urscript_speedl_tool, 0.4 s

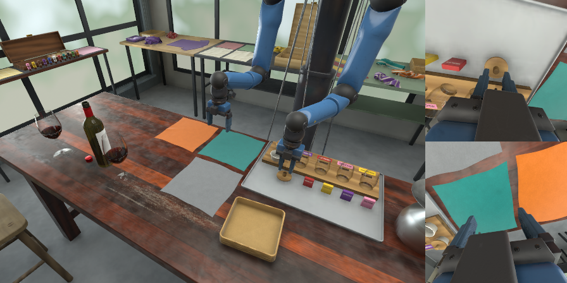R 22 598 953, 0 100 0, -80 0 60, 94. L 293 666 725, 0 100 0, -86 0 51, 32. Base. Camera 724, -1 59 81, 100 1 0

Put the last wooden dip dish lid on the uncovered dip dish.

speedl(in_tool([0.000, 0.000, 0.000, 0.00, 0.00, 0.00]), a=5) # right
rq_move(0) # right
speedl(in_tool([0.001, 0.000, 0.060, 0.00, 0.00, 0.00]), a=5) # left
rq_move(169) # left
set_base([0.000, 0.000, 0.000])
